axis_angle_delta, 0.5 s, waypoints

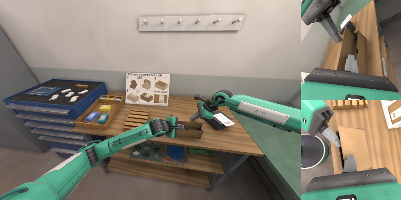R 631 -181 145, 16 43 -89, 98 1 18, 0. L 595 -116 102, 55 -70 -46, -64 0 -76, 0. Base. Camera 143 12 594, 82 13 -56, 15 -99 0

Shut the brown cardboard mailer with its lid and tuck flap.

right position: -1.0 0.0 -2.5; rotation: -0.12 0.97 0.23 0.2
left position: -2.7 3.0 1.9; rotation: 0.64 0.09 0.76 3.7
base: 0.0 0.0 0.0
